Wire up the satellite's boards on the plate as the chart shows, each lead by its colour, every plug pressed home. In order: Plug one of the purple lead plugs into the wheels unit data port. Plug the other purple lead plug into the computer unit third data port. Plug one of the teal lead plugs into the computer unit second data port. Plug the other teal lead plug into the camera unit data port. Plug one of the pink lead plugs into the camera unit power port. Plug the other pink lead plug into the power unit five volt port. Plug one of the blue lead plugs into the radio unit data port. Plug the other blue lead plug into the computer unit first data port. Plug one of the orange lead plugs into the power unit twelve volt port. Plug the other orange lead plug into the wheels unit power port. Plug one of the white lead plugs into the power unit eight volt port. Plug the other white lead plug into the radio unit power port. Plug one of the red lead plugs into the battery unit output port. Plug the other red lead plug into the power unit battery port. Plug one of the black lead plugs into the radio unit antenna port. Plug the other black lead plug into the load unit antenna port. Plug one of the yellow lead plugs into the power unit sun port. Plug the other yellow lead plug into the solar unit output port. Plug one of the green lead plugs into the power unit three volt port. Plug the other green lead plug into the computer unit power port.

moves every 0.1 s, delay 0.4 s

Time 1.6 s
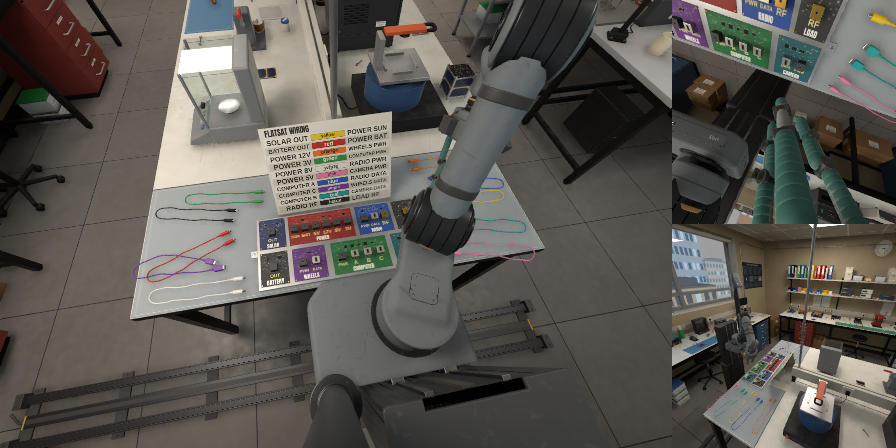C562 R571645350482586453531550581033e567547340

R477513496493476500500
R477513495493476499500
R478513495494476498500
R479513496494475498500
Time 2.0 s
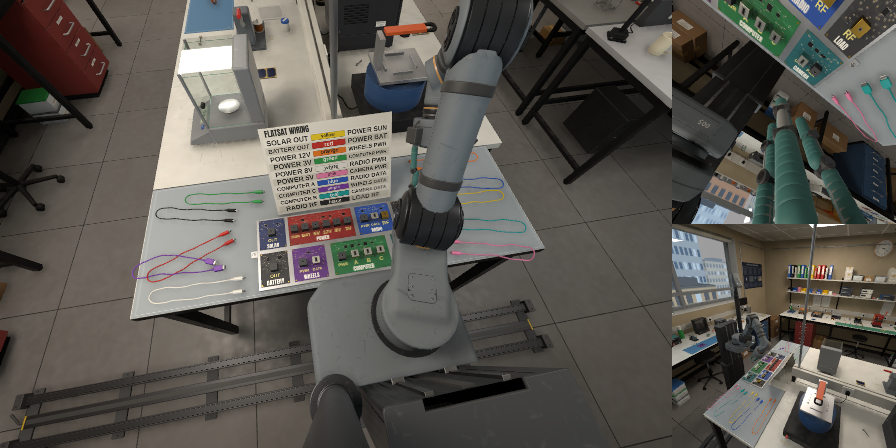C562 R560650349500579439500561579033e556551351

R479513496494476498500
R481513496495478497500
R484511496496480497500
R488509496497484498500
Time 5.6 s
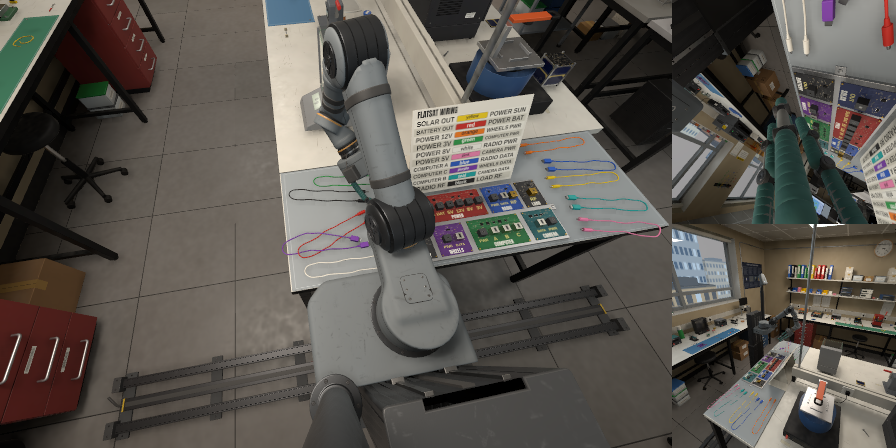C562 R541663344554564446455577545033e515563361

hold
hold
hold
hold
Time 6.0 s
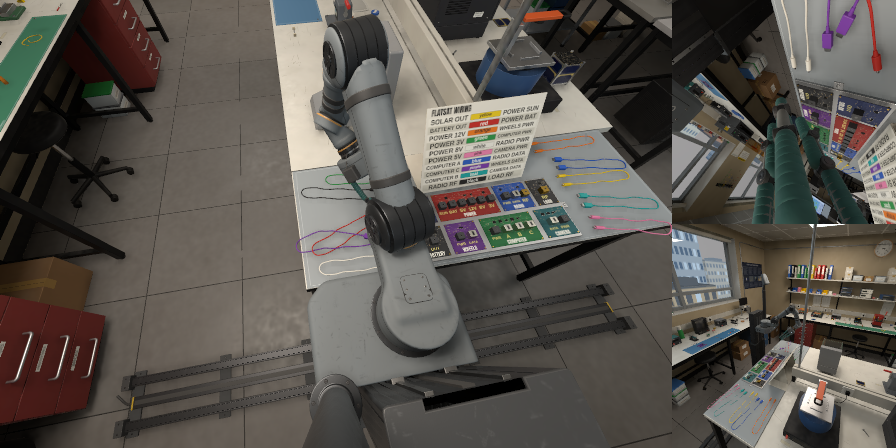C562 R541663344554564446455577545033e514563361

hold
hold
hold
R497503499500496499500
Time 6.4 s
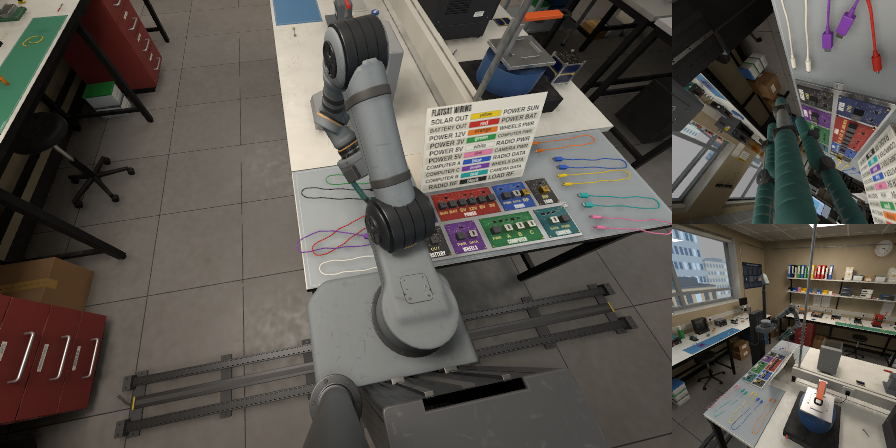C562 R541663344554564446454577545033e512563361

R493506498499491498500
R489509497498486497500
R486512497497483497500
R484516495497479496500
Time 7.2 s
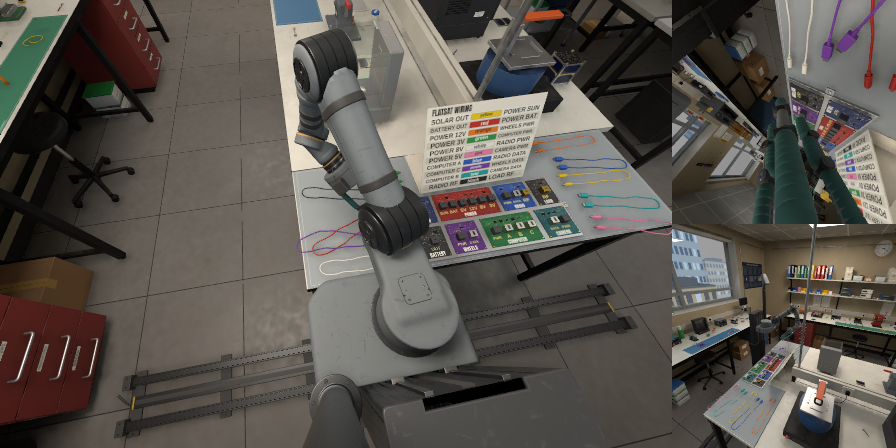C562 R536668343568560457449580532033e500568359

R485530494499474496500
R489532494500478496500
R493533496500482497500
R499530499500489499500
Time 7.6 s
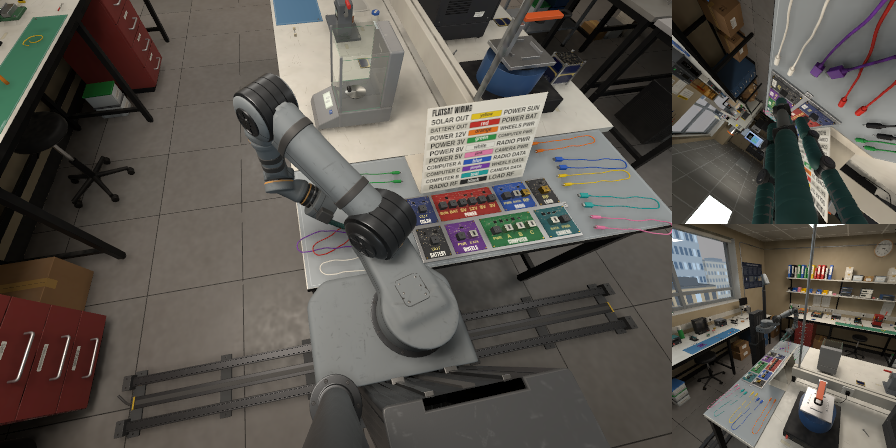C562 R529678340585551487450586509033e474580349

R503523500500495501500
R503512500
R500504500
hold
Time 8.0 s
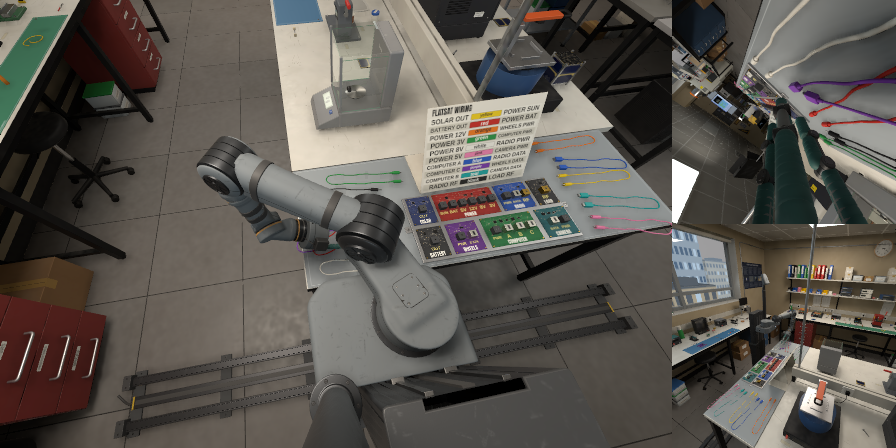C562 R525692338588544514456590493033e455599332

hold
R512504502500499500500
R524508505500498500500
R527509505499498500500
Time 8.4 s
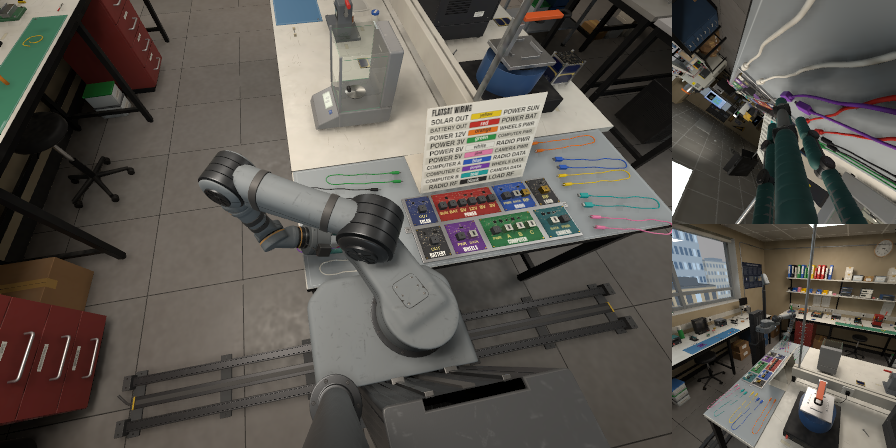C562 R525697338588545516455589492033e453605329

R523509504499498500500
R515509503
R508509501
R503509501
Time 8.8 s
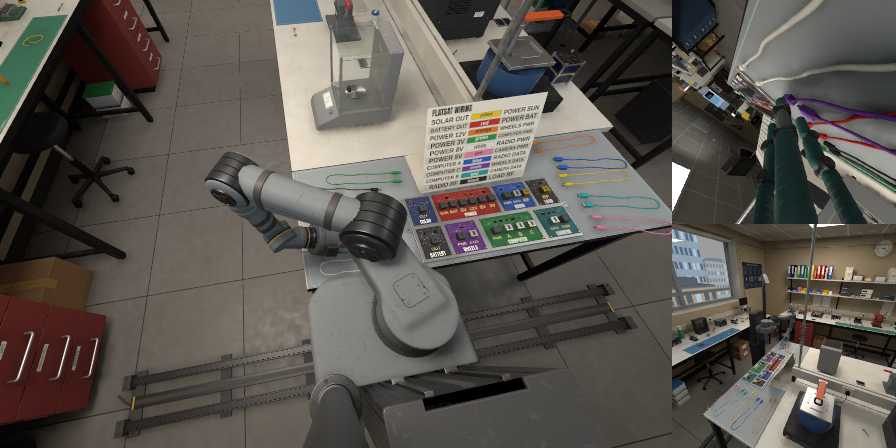C562 R531699339587545518456589491033e454608331

R501508500
R500507499
R500506499499500501500
hold
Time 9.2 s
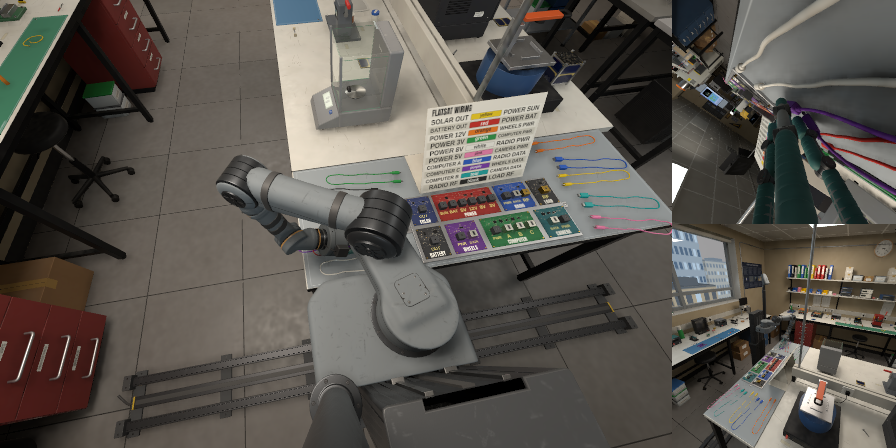C562 R537702340587545519456589491031e457613333

hold
hold
R500504499498500502483
R500503499
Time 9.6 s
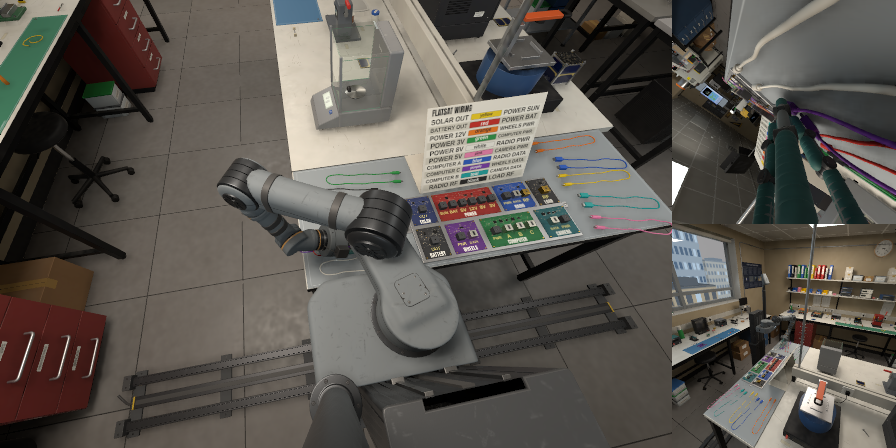C562 R537703341588544520457590491031e457614332

hold
hold
R499504501499500501500
hold
hold
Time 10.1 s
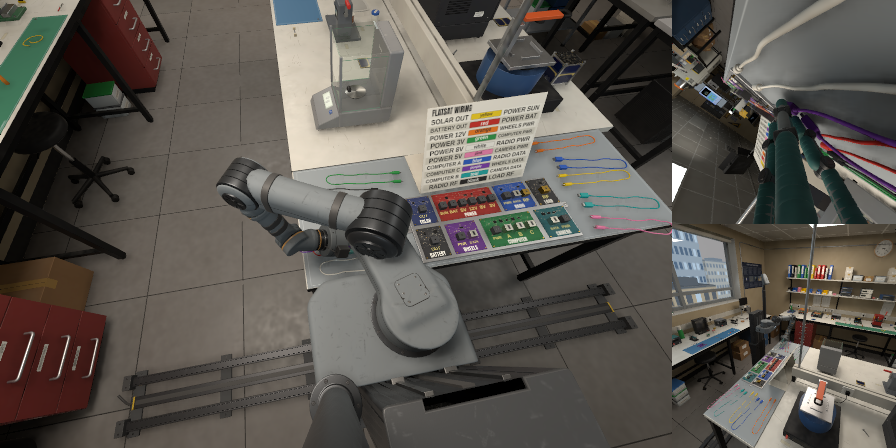C562 R538702341587545520456589491025e457614332

R498504501499500501506
hold
hold
R499506501499500501510
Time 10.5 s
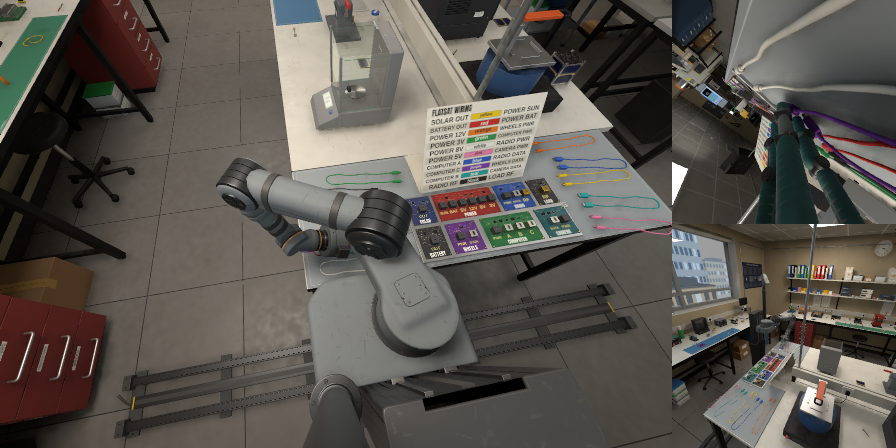C562 R538702340587544520456590491020e457614332

R499507500499500501506
hold
hold
hold
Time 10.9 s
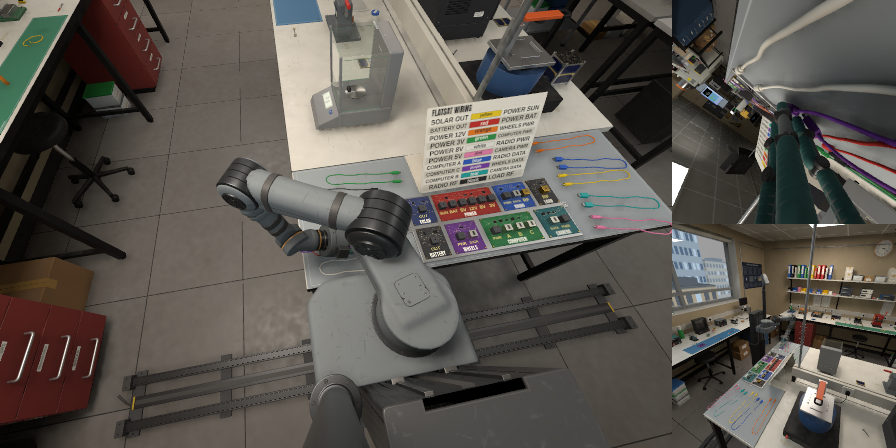C562 R538702340588544520457590491022e457614332

hold
hold
hold
hold
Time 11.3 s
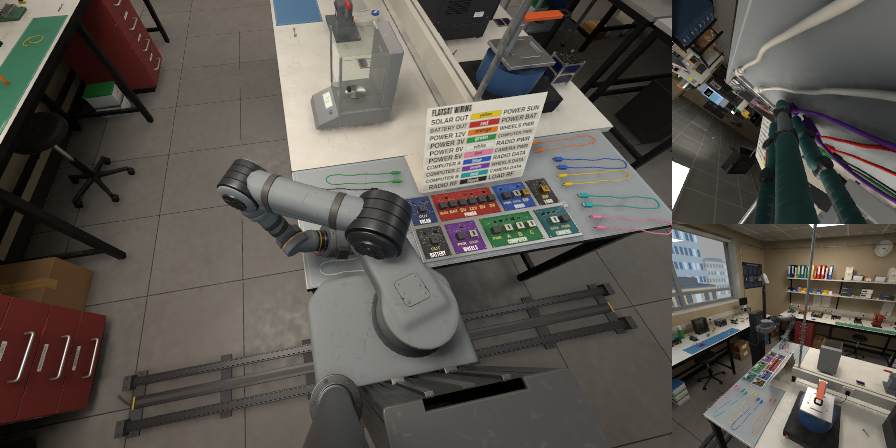C562 R538703340588544520457590492026e457615332

R498505501498499502489
hold
R498505502
hold
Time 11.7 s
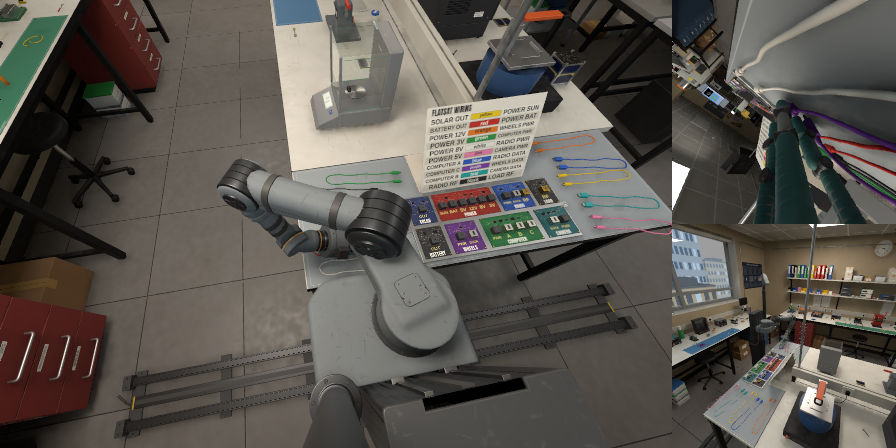C562 R538703340588544520457590492026e457615332

hold
R498506502499500501500
R498506502499500501505
hold
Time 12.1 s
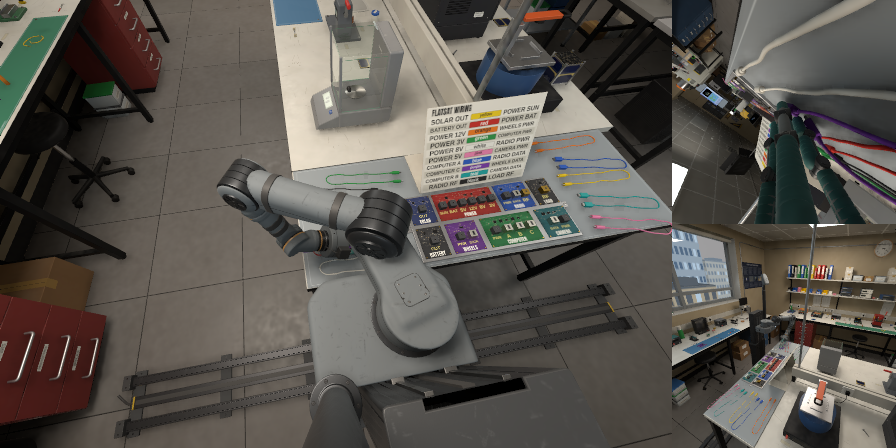C562 R538703340587545520456590491022e457614333

hold
R498497502
R497486502
R495471499499499501500
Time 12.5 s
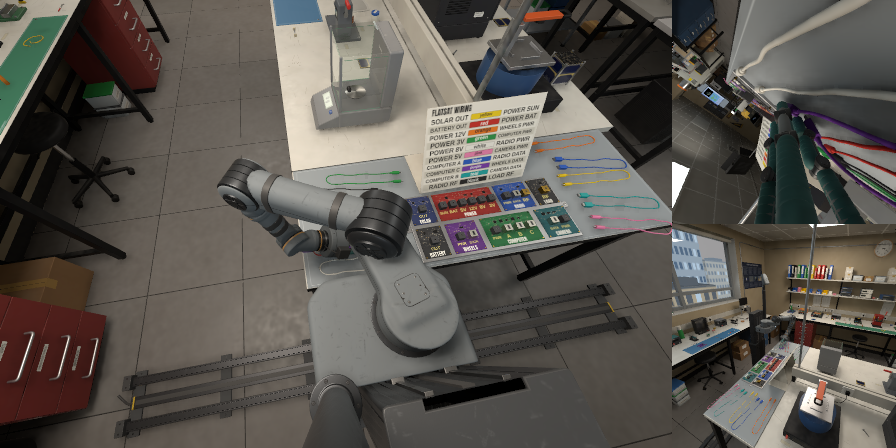C562 R538703340588544519457590492021e457615333

R491462495500499501500
R481456490500499503500
R469456485499499505500
R457465481498499508500
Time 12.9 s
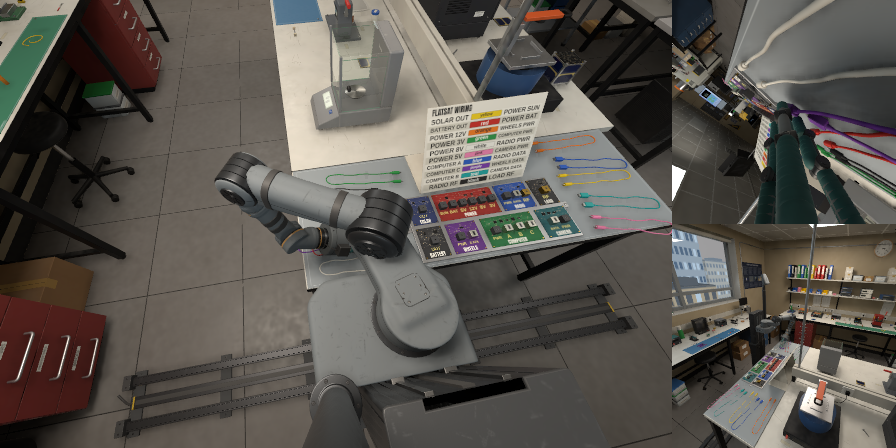C562 R538698340587546519455589490022e457610332

R450477479497499511500
R445487479496500514500
R442495479495500517500
R439499480494500520500
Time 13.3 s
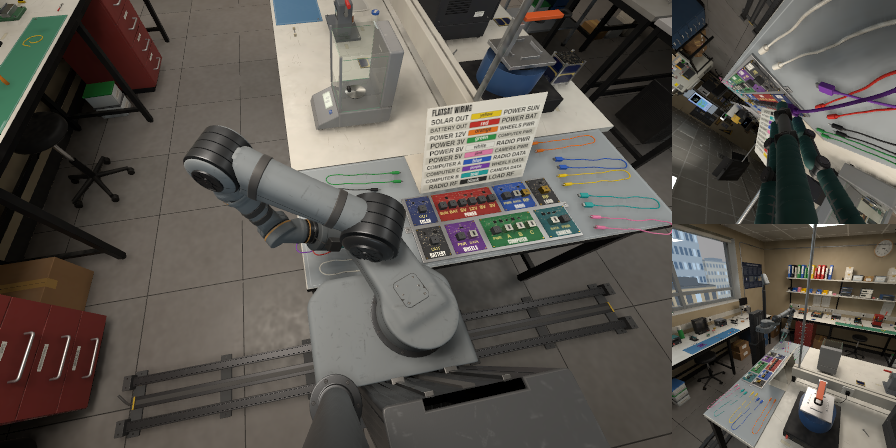C562 R527680335582554521448584487022e456587325

R439500482494501522500
R441500484493502524500
R442500486492502526500
R446500489493502526500
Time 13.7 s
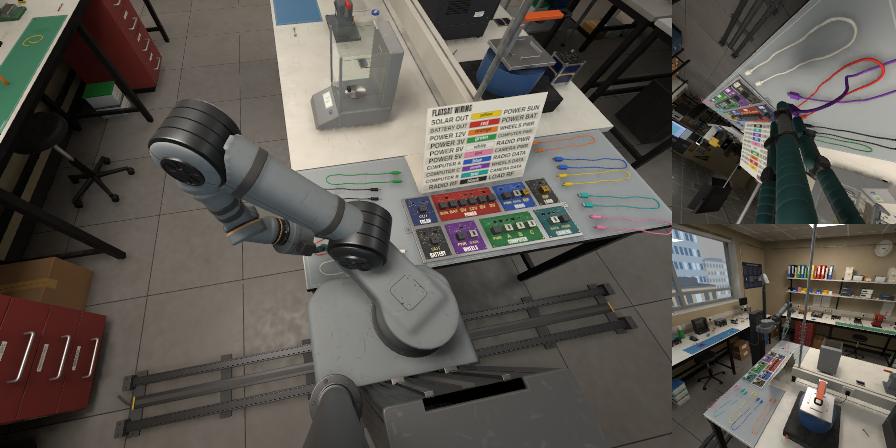C562 R503675326567572518430569482022e460566313

R451501491493502526500
R457501493493502524500
R465500495494502520500e521494509
R474500497496502515500e517498508
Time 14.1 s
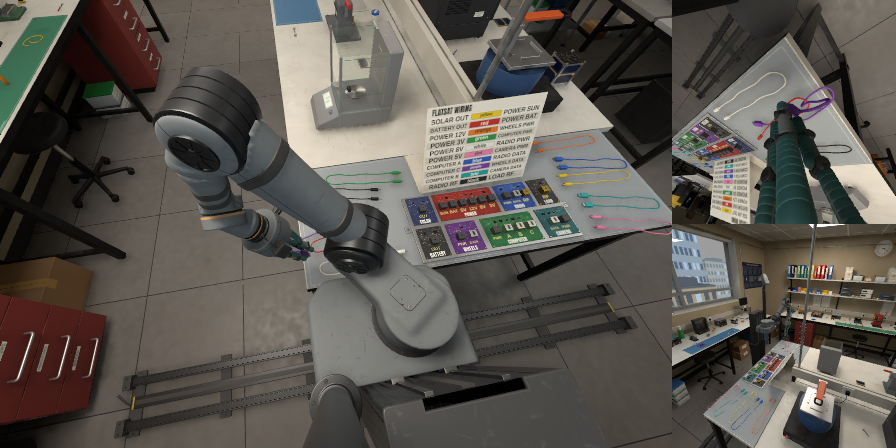C562 R479675319537592509410538478022e470553309

R482500498497501511500e512499506
R489500499498501507500
hold
hold
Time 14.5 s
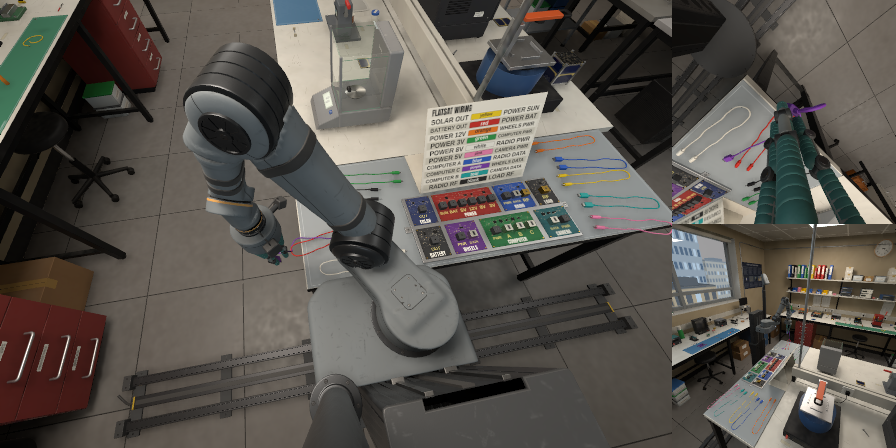C562 R462675316507600500403507478022e480548311

hold
B500498500
B500494500
B500488500
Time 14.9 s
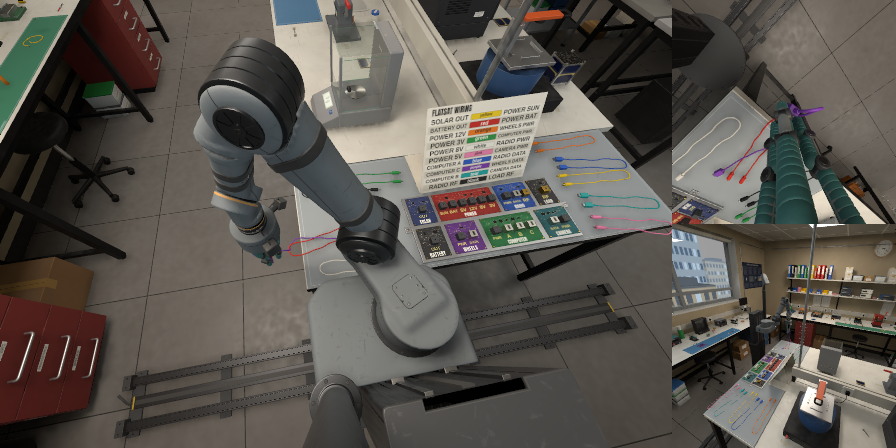C562 R459675315499600498402499479022e483548312

B500482500
B500476500
B500470500
B500464500
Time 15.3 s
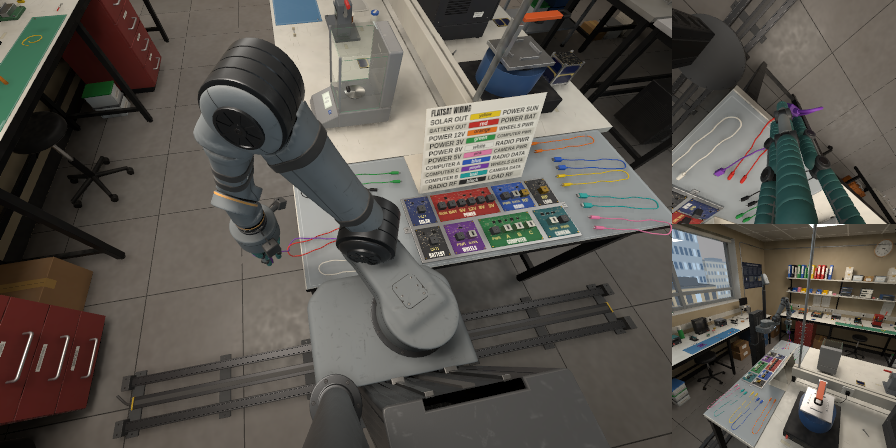C562 R459675315500600498402499479022e483548312

B500458499
B500453499
B500449500
B500445500
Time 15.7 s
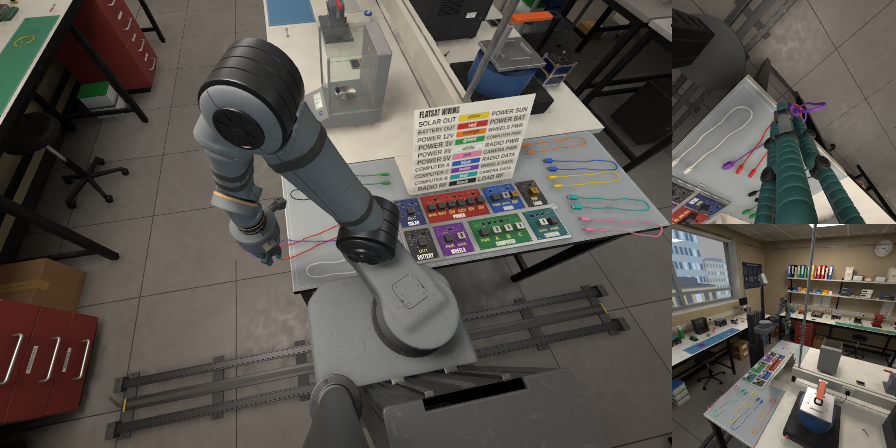C562 R459675315500600498402499479022e481548312

B501441499
B501437499
B500434500
R501499500 B500431500
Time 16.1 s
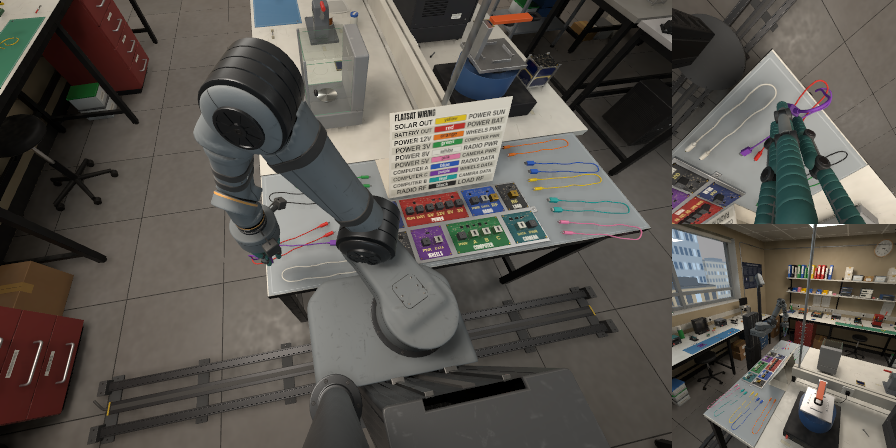C562 R459675315499600498402499479022e480548312

B500430499
B500429499
B501428500
B501427500
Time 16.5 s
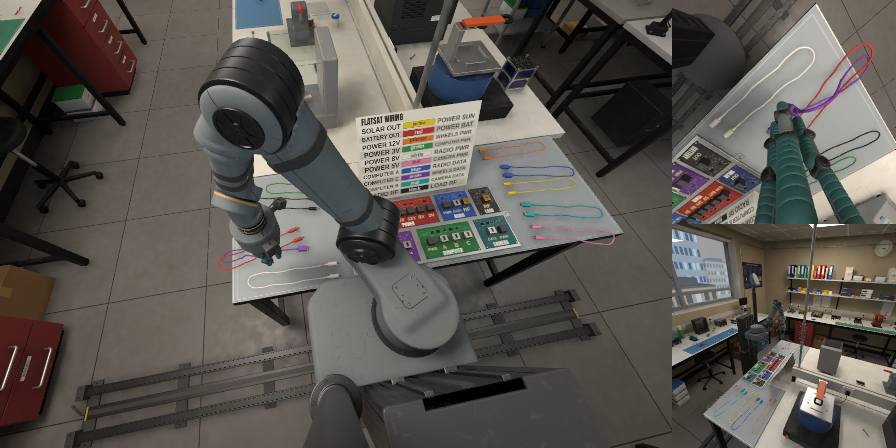C562 R459675315499600498402499479022e479548311

B500426499
B500427499
B501428500
B501430500
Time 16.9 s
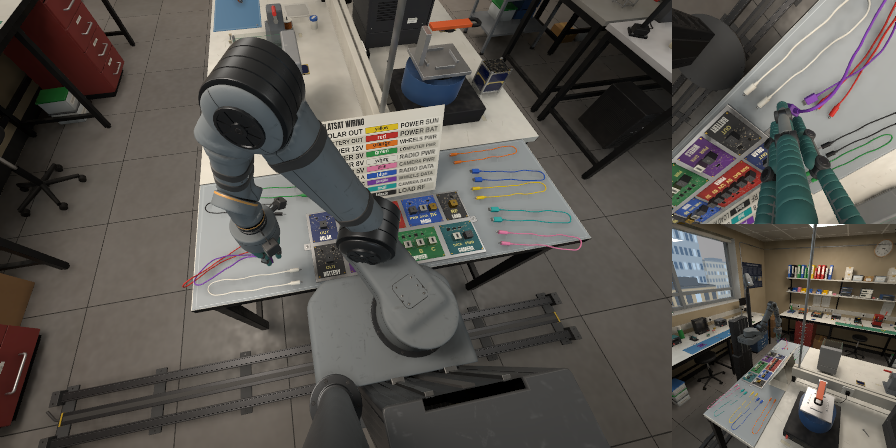C562 R459675315499600498402499479022e479548311

B500433499
B500436499
B501439500
B501442500
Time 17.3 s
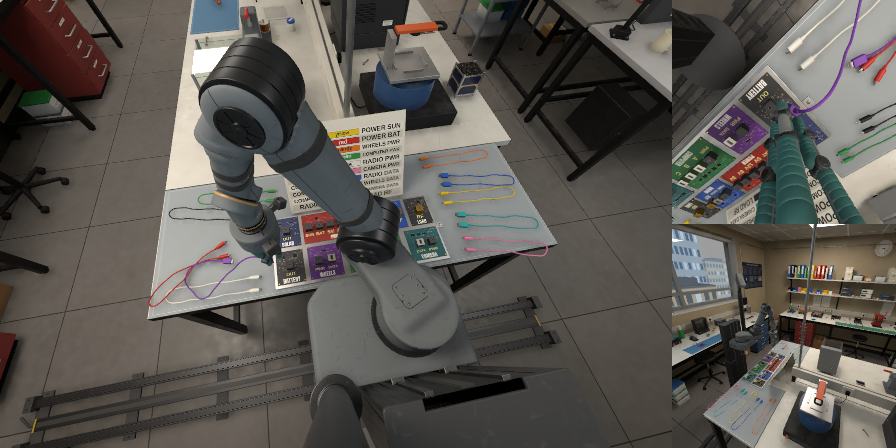C562 R458675315499600498402499479022e483548312

B500446499
B500451499
B501456500
B501461500
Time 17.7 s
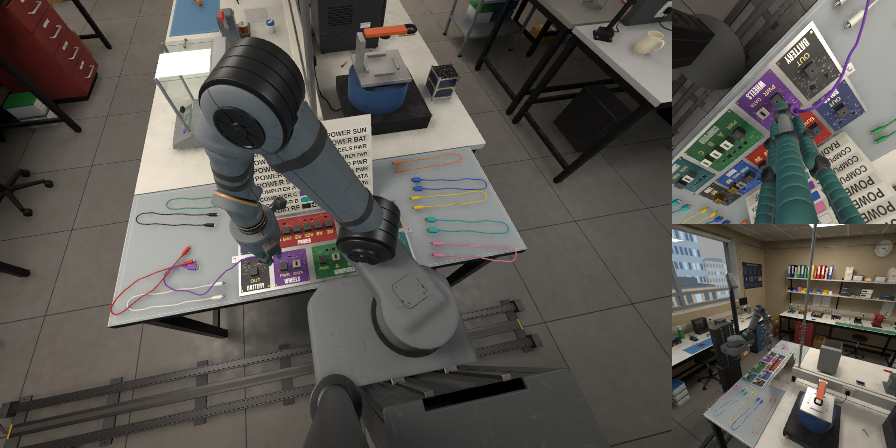C562 R459675315499600498402499479022e480548312

B500466500
B500472500
B500478500
B500485500
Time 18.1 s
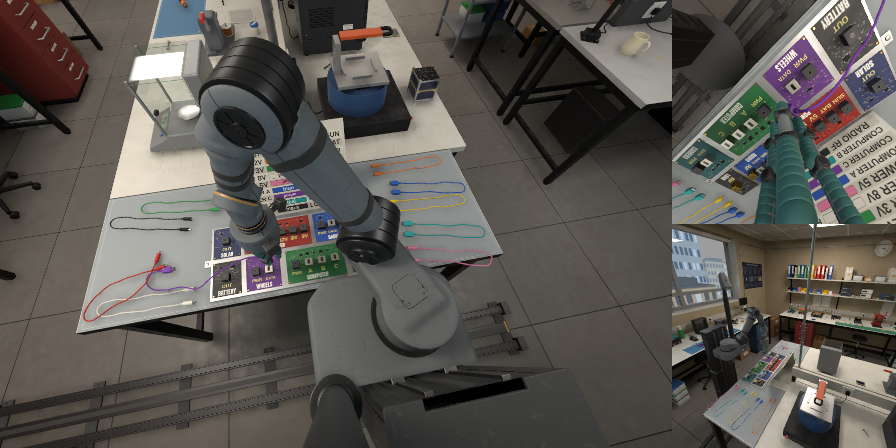C562 R458675315499600498402499479022e481548312

B500491500
hold
hold
hold
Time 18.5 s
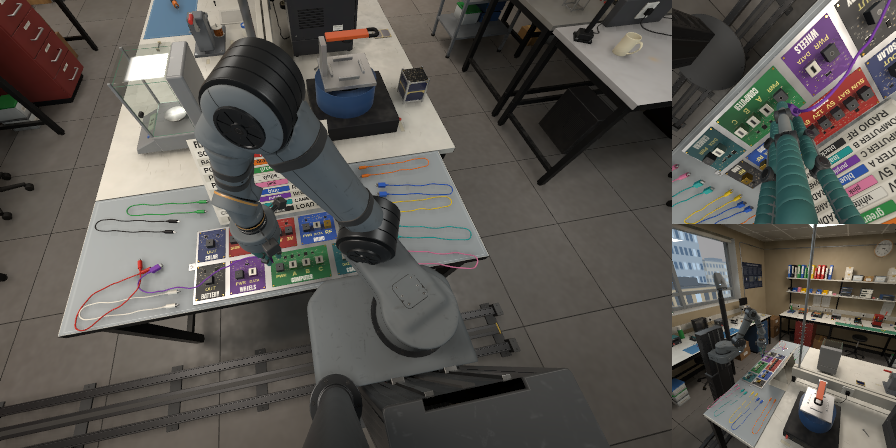C562 R458675315499600498402499479022e482548312

hold
hold
hold
hold
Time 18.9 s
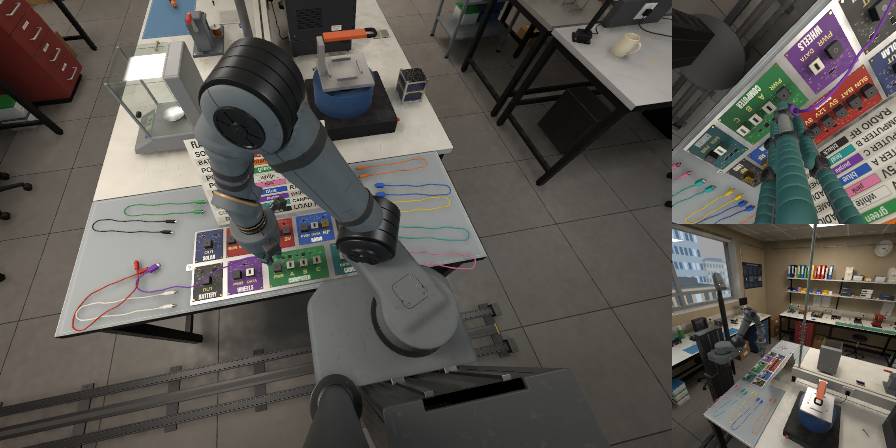C562 R459675315499600498402499479022e483548312

hold
hold
R494500499499500504500
R488500498498500508500
R483500498497500511500
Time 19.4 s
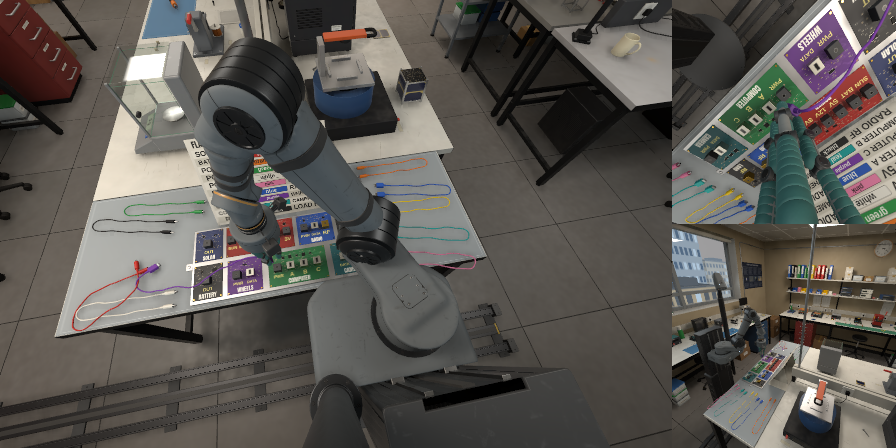C562 R459675315499600498402499479022e483548312

R480499498497501514500
R480499500497501515500
R483500500496501514500
R484501498496501514500
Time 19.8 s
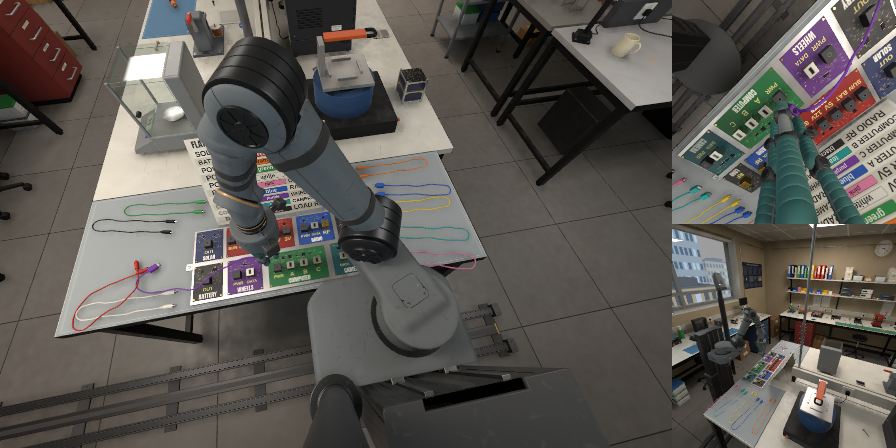C562 R457675315495600497402495479022e484548313

R484501497496502514500
R486509497497501513500
R489522498498500509500
R493530498498500506500
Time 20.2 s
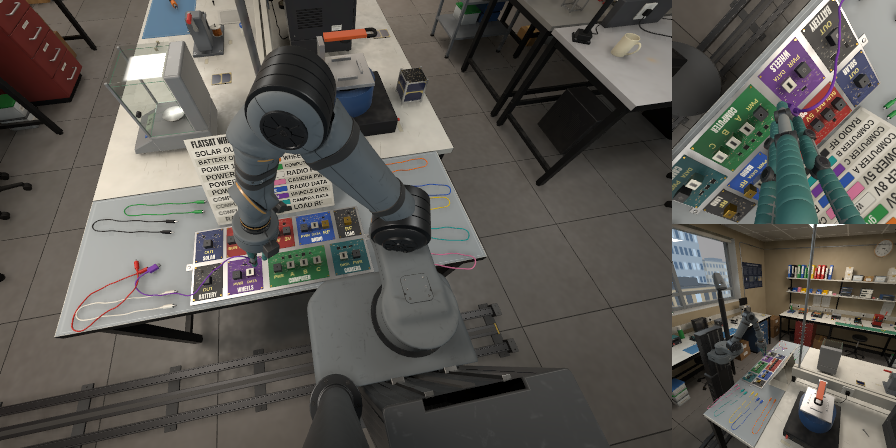C562 R448676314475597493405474482021e494553316

R496529499
R498522499499501503500
R499511500
R500503500500500501500
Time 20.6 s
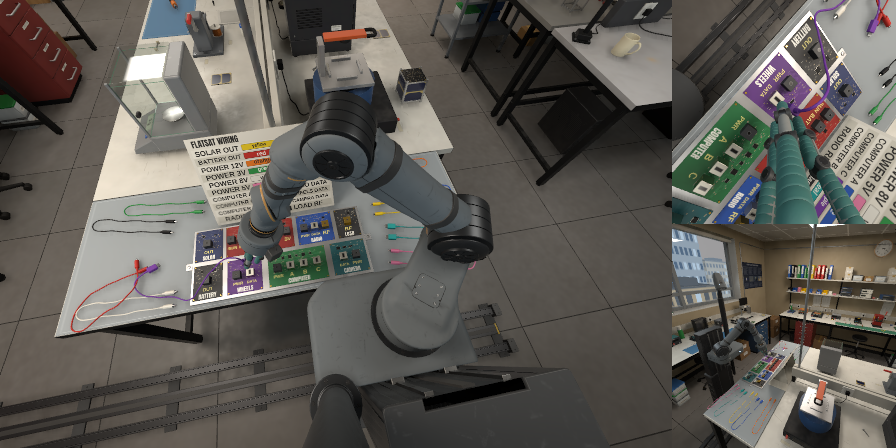C562 R442681314460591491410459484021e506567314

hold
hold
hold
R500500500500500500490
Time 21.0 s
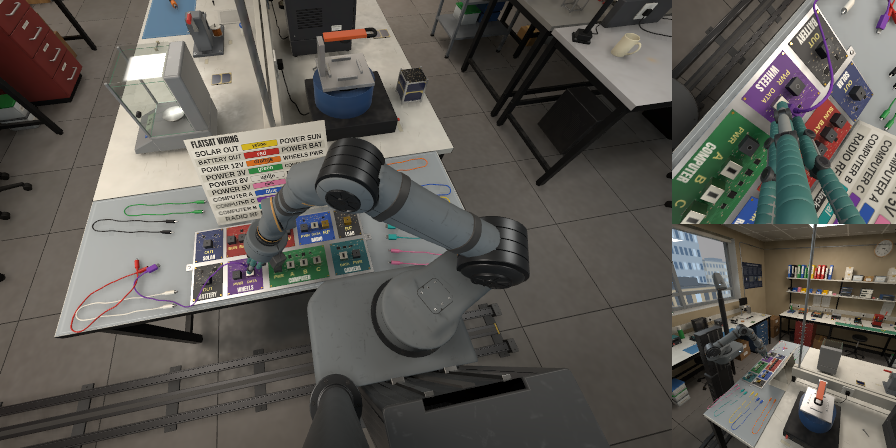C562 R441690313456589490412455486022e510580311

R500501498
R499503497499500501500
R498504497
R499504498
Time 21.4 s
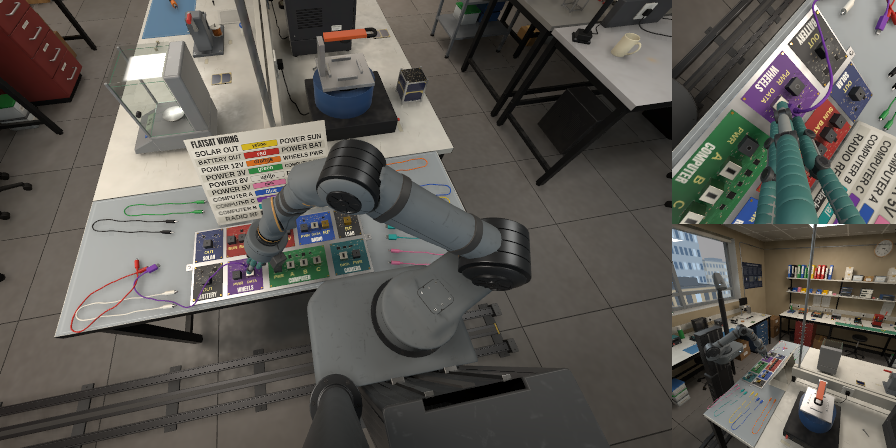C562 R441690313456589490412455485022e511580311

R500504500
R500505501
R500506500
R500507500
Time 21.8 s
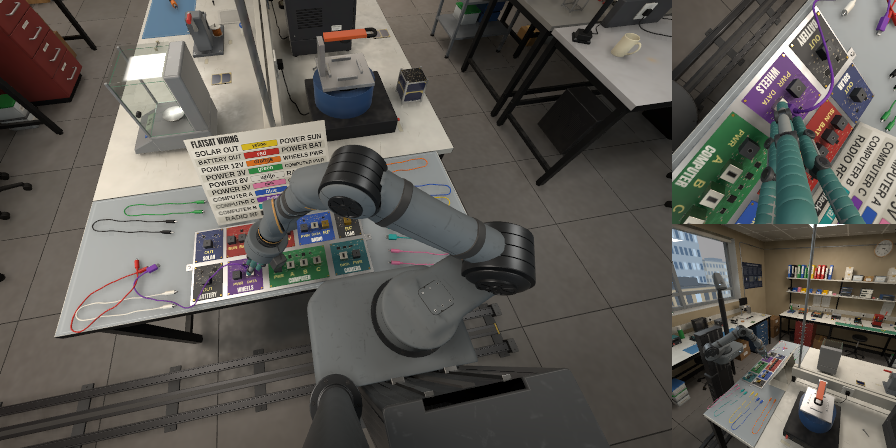C562 R441691313455589489412454486021e511582310

R500508500
R500508500500500498500
hold
hold
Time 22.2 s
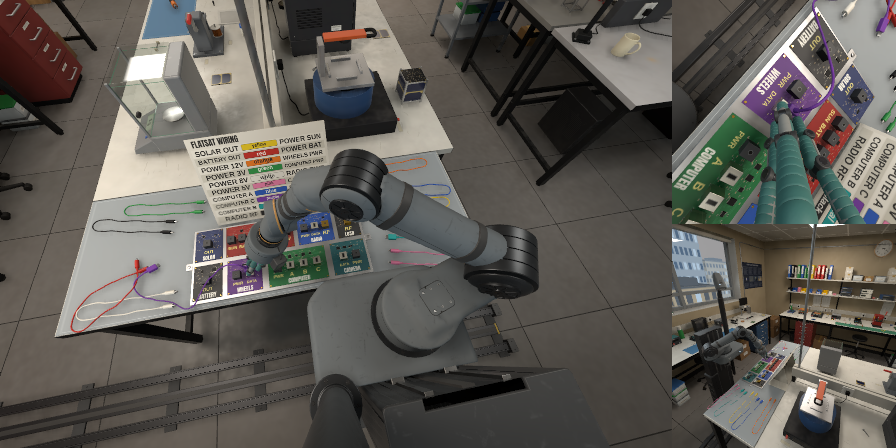C562 R440692313455588489413453486021e511584310

hold
hold
hold
hold
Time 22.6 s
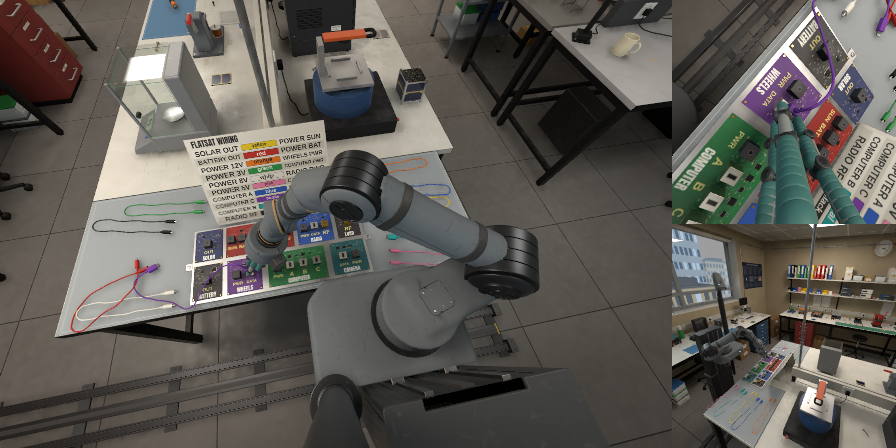C562 R440692313455588489413454486021e511584310

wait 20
R500502500
R499497500
R499492501
R499488501
R499492500500500502500
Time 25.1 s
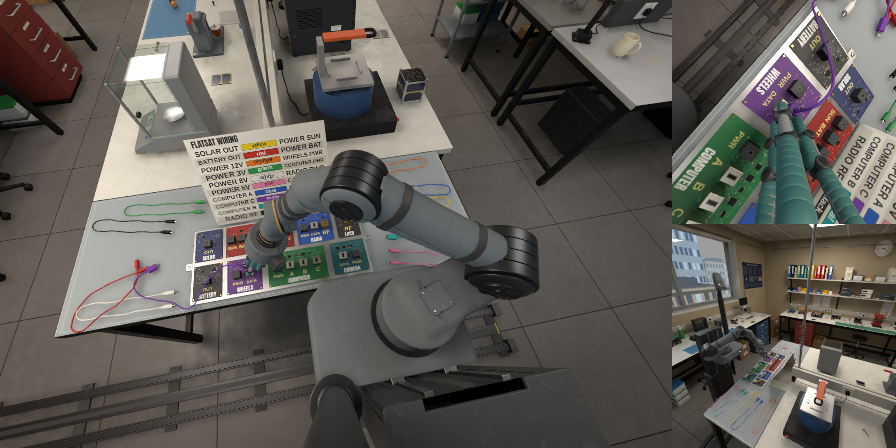C562 R440692313455588489413453486021e511584310

hold
hold
hold
hold
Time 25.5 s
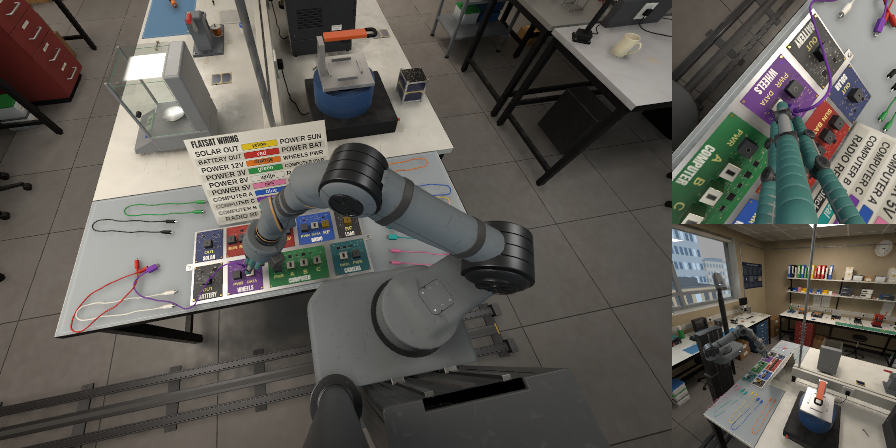C562 R440689313456589489412455486021e511580310

hold
hold
hold
hold
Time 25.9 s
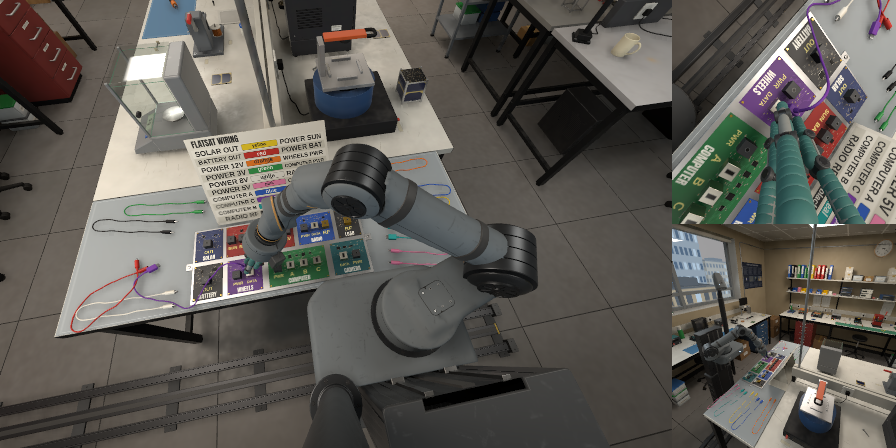C562 R440688313454588489413453486021e513581309

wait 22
R501496500
R503494500
hold
R501501500
R500504501
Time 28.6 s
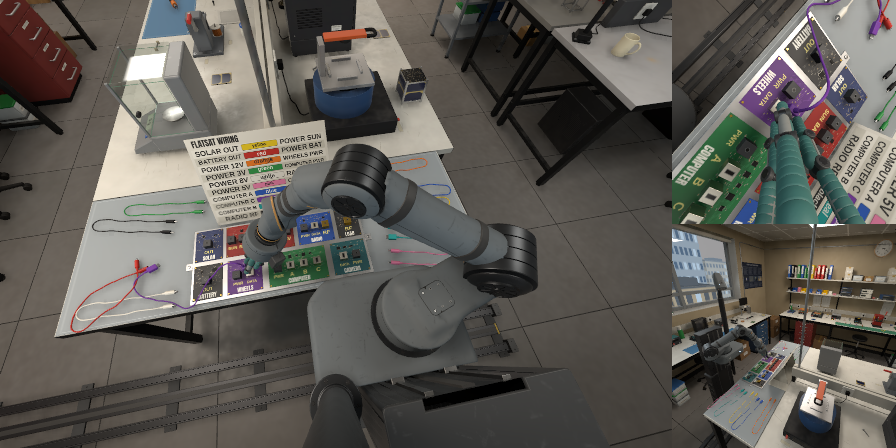C562 R440688313454588489413453486021e512581309

R500505501
R500504500500501500500
R500504500
R500504500
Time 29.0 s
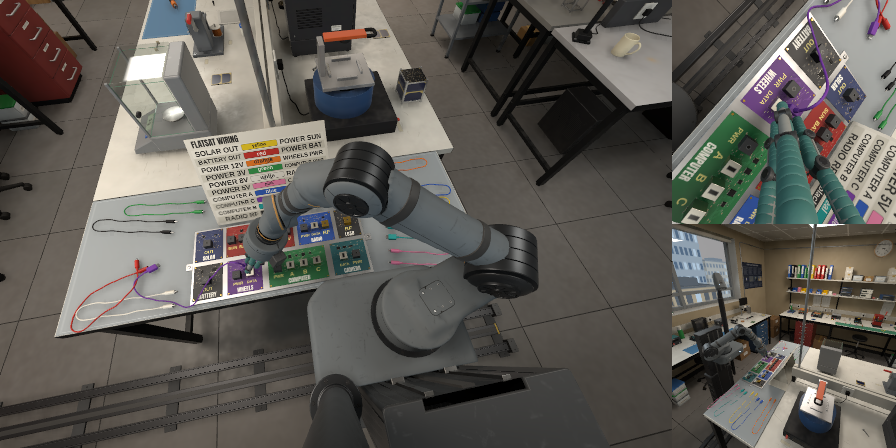C562 R441687313454588489413453486021e513580309

R501504500
hold
R500501500
hold
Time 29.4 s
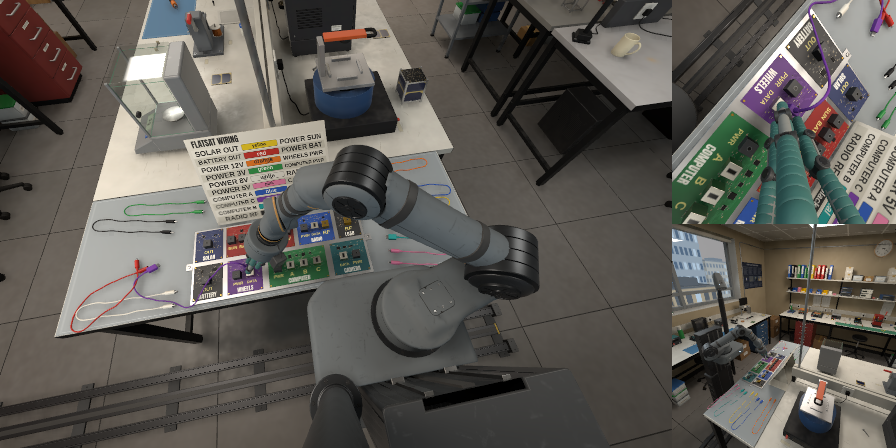C562 R441689313454588489413453487021e513581309

hold
hold
hold
hold
hold
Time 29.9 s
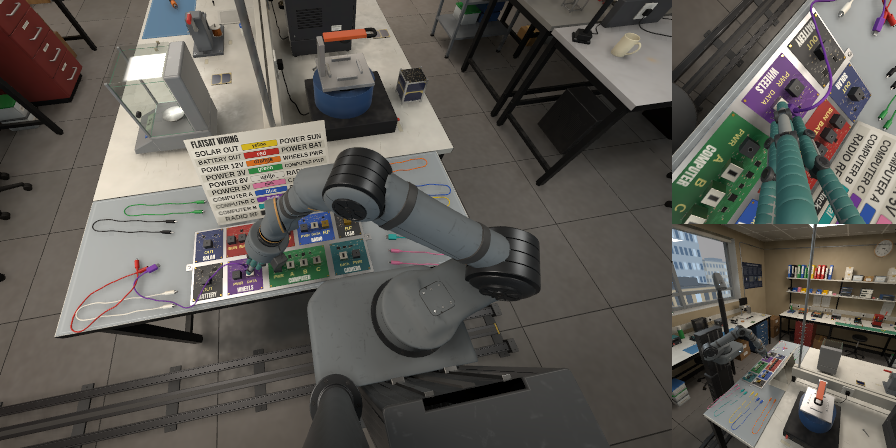C562 R441690313454588489413453486021e513582309

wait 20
R498495500
R497489501
R496487502500500499500
R496488501
R496489501
R496489501
R499496499
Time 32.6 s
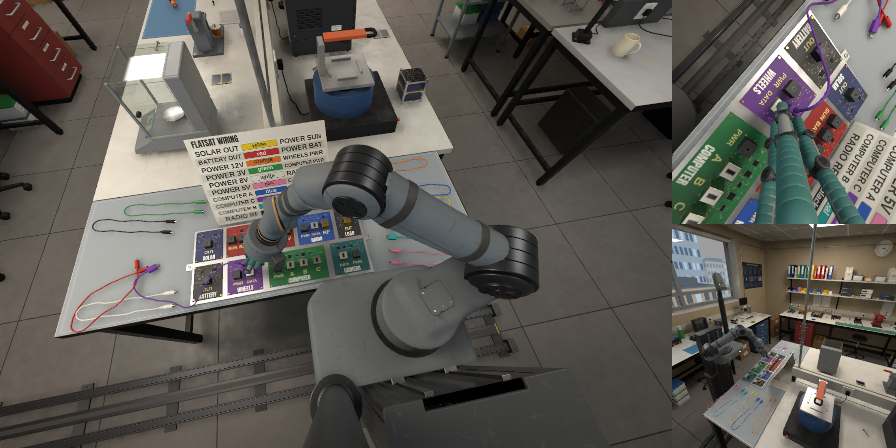C562 R440688313454588490413453487021e513580309

R501504498500501500500
R501505498
hold
hold
